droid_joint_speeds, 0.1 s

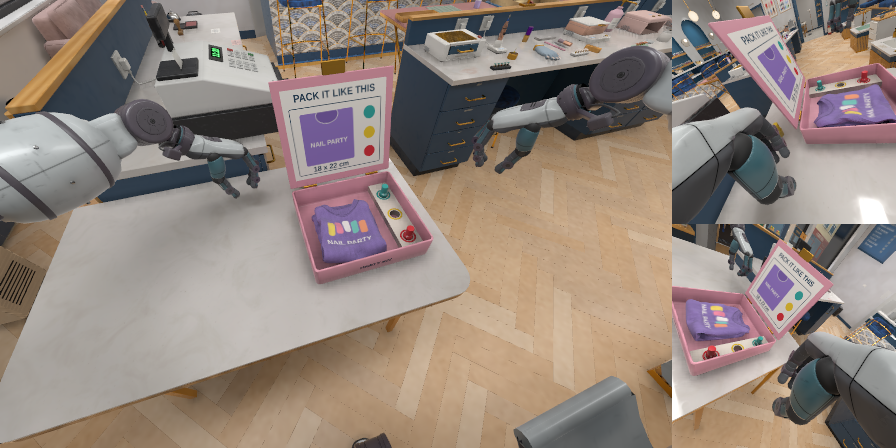R joints 105 100 -86 111 104 -50 -25, 545 -565 213, 0 0 -100, 87 50 -1, 25, tips 21 35 154, 30 81 155, 6 81 154. L joints 101 38 -85 88 102 -52 -20, 763 36 131, -16 -10 -98, -44 90 -2, 33, tips 21 -31 153, 30 -84 154, 6 -85 154. Torso joints 467. Base. Head -20 52. Camera 194 -26 620, 58 -21 -79, -34 -94 0

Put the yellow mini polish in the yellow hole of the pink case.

[0.00, 0.00, 0.00, 0.00, -0.01, 0.00, 0.00, 0.79, 0.000, 0.000, 0.000, 0.000, 0.000, 0.000, 0.000, 0.000, 0.000, -0.06, -0.20, 0.11, -0.45, 0.28, -0.19, -0.57, 0.72, 0.000, 0.000, 0.000, 0.000, 0.000, 0.000, 0.000, 0.000, 0.000, 0.002, 0.000, 0.000, 0.00, 0.00, 0.00]
